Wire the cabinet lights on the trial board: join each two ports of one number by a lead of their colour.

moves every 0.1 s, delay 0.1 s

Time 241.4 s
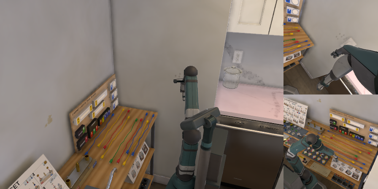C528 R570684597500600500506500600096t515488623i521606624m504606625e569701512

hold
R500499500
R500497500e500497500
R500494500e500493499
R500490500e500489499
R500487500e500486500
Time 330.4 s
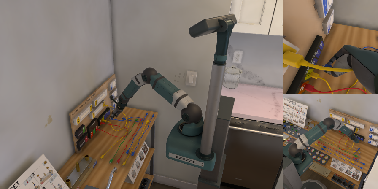C528 R443760644435574480533551580003t518533624i516556625m506545563e514645585

hold
hold
hold
hold
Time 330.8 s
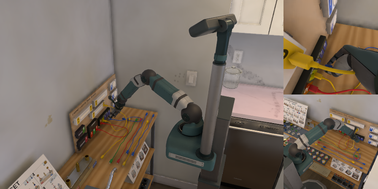C528 R441760644435573480533551580003t516533624i516557626m506545562e513647585

R499500501498503500500
R497501502496506500500
R496501503495507500500
R496501503496506500500
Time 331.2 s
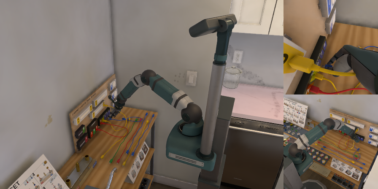C528 R440760645434573481537554576003t515533624i516557626m506545562e513649585

R498500501497504500500
hold
R500500500500500500500
R500500501
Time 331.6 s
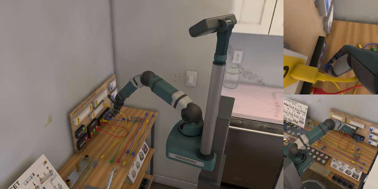C528 R439760645433572481541556572003t515533624i516557626m506545562e512650585

hold
hold
hold
R499500500498504500500
R498500500496507500500
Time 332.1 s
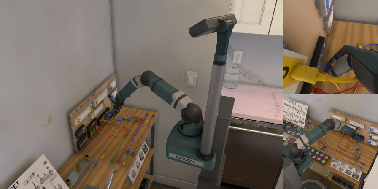C528 R439760646433572482541557572003t515533624i516557626m506545562e512650585

R498500500497505499500t502508498
R498501500
R497501501500500500500
R496500502500500500500
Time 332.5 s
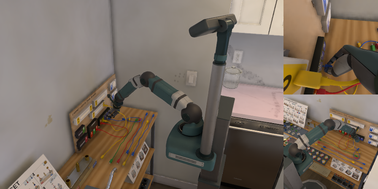C528 R438760646432571483545559567003t516533624i516557626m506545562e512652585

R495499501
R495499501
R494498501t501510497i501490496
R494498501t502512496i502488495
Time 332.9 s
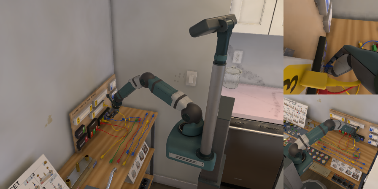C528 R436760646432571482545559567003t515534624i516557626m506545562e511653585

Rt503513496i502487495
R497500500t504514495i503484494
Rt504516495i503483493
R498500501500500500500i503482493
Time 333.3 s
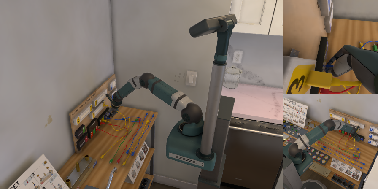C528 R436760646432571482545560567001t515535624i516557625m506545563e511653585

hold
hold
R497501501t505519493i504479491
R495502501t506526489i506473486
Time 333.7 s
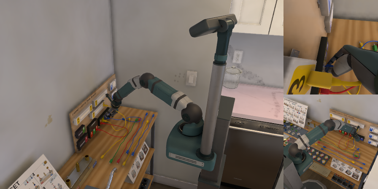C528 R435760646432571482545560566001t515535624i516557625m506545563e511653585

R493501501i506472486
R492500501t506527488
R491499501i506471486
R489499501t508526489i506471486
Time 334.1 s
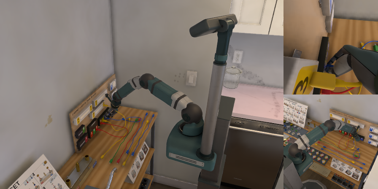C528 R434760647432571482545560566000t513536623i516557625m506545563e510655585

hold
R493501500t508525490i506469485
R496502501
R499502501
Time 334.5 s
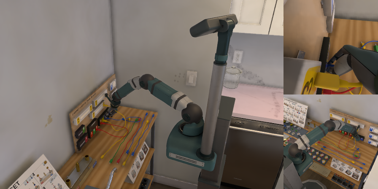C528 R434759647432571482545560566000t510538623i516558626m506545563e510655585

R499502500
hold
hold
R499501500t504513495i503484494
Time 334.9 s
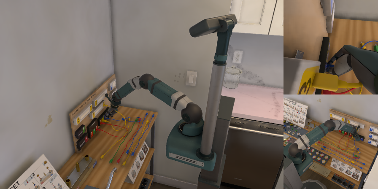C528 R434760647432571482545560566000t511537623i516558626m506545563e510655585

R500500499t499500500i499500500
R501500499t499498500i499502500
R503500499t500496500i499504500
R508501497t501494500i499506499m500500502
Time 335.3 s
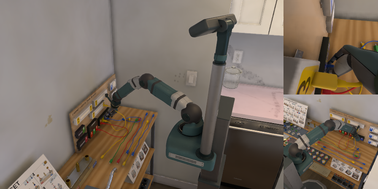C528 R434760647432571482545560567003t510535623i516560626m506545563e511654585

R513502496t503494501m500497504
R514503496t503497501i499502500m500499505
R512502496t503500501m500499508
R507501498500500500500i500499500
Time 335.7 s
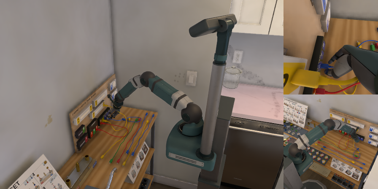C528 R440761645432571483545559567010t514529624i515565626m506543569e512650585

Rm500500505
R500500500t501500500
Rm500501502
Rt501505500i501494500
Rm500500501
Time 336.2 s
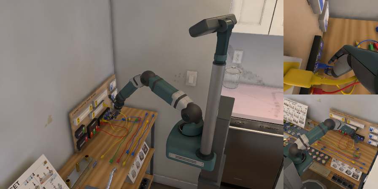C528 R441761645432572483545559567009t515530625i515564626m506544574e512650585

Rt500505500i500494500
Rt500500499i500494500
Rt500499500i501494500
Rt500499500i501493499
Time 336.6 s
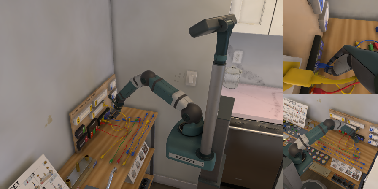C528 R440761645432572483545559567002t515534625i516557626m506543574e512650585

Rt501509498i502491497m500500499
Rt502517495i502488494m500500497
Ri502488494
Ri502488495m500500497
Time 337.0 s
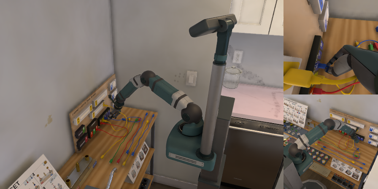C528 R441761645432572483545559567000t514536624i517552625m507544573e513650585

Rt502514496i502487495m500500497
R499500500i502486494m500500497
R497500500t503515495m500500497
R494498500t503516495i503485494m500500497
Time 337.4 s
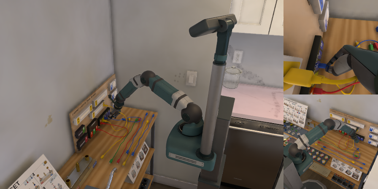C528 R440761645432572483545559567000t513537624i516553625m507544569e512650585

R492497501t504518493i504482492m500500497
R490497502t505521492i504478490m500500497
R488496502t506523490i505474488m500500497
R486495503t507525489i506471486m500501498
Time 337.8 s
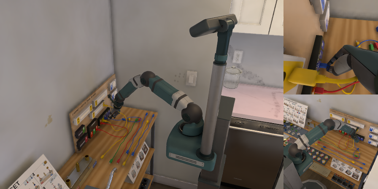C528 R439760645433572482546560566000t511540623i516555626m507544565e512651585

R485496504501500501500t507525488i506468484m500501498
R485496503
Rt507524488i507467483
R491499503
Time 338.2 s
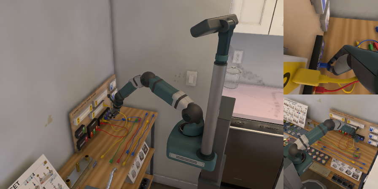C528 R439760644433572481546560565000t511542622i516557627m507545563e512651585

R496501502
R496501502
R496500502
hold
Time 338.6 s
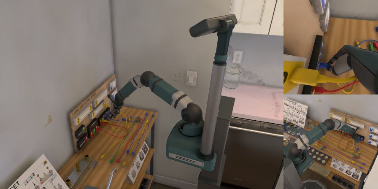C528 R439760645433572482546560566000t511541623i516556626m507545563e512650585

hold
hold
R497500500t507522490i506471486m500500501
R499500500t505508497i503487494m500498503
R499499500t504491501i500506499m500500506
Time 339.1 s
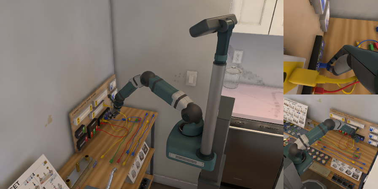C528 R440760645433572482546559566000t512541623i516555626m507545563e512650585

R500498500t503486501i499513499m500499506
R506494501501501501500t503485501i498514499
R514489502m500500502
R523482504502501500500t500497500i499502500m500500502
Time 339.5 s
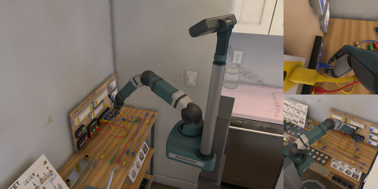C528 R441759645432571484546559566014t515526624i515568625m507543570e514646585

R528479509504499501500i500499501m500500502
R522487520511493503500m500500502
R513497529518487504500m499500502
R514503528522485503500m499500502
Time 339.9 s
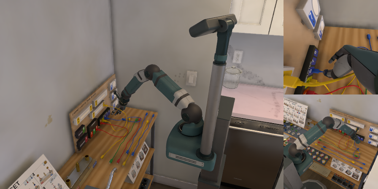C528 R451752651431571488539552576016t515525624i515568626m507543572e520640587

R520504521524485501500m500500502
R526505512525485500500
R528507504524487499500
R525512499522489498500
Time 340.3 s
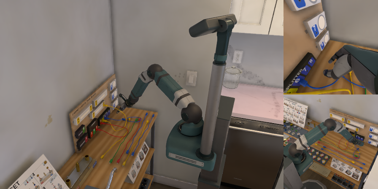C528 R459754659432573496522525594015t515525624i515568626m506543574e523640590

R520516498519491498500
R510519498512494499500
R503518499506497499500
R500511500
